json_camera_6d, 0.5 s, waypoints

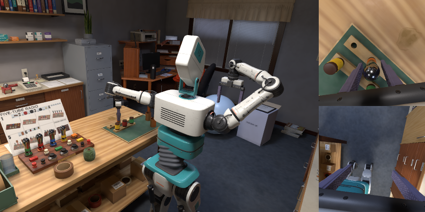R 450 -16 1385, -5 93 37, 76 28 -58, 128. L -358 106 1864, -5 93 37, -19 -38 91, 57. Base. Camera 884, 5 -93 -37
{"right": {"position": [0.450, -0.016, 1.385], "rotation": [0.645, -0.254, 0.721, 0.762, 0.278, -0.584], "gripper": 0.128}, "left": {"position": [-0.358, 0.106, 1.864], "rotation": [-0.980, 0.029, -0.199, -0.195, -0.376, 0.906], "gripper": 0.057}, "base": [0.000, 0.000, 0.000]}

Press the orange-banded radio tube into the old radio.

{"right": {"position": [0.450, -0.016, 1.385], "rotation": [0.645, -0.254, 0.721, 0.762, 0.279, -0.584], "gripper": 0.128}, "left": {"position": [-0.358, 0.106, 1.864], "rotation": [-0.980, 0.028, -0.199, -0.195, -0.376, 0.906], "gripper": 0.001}, "base": [0.000, 0.000, 0.000]}
